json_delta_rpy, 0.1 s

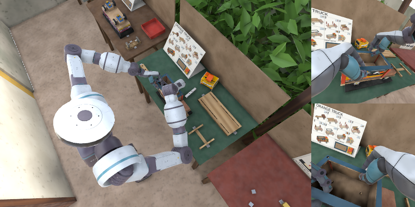R 652 173 171, 1 27 -96, 100 -1 1, 3, tips 21 42 152, 24 75 155, 9 56 78. L 550 264 171, 0 -75 -66, -100 1 -2, 3, tips 21 -41 153, 24 -74 154, 9 -55 79. Base. Camera 197 -449 1574, 16 39 -91, 84 -54 -9

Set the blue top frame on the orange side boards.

{"right": {"position": {"x": 0.9, "y": -0.2, "z": -0.3}, "grip": 0.00}, "left": {"grip": 0.00}}
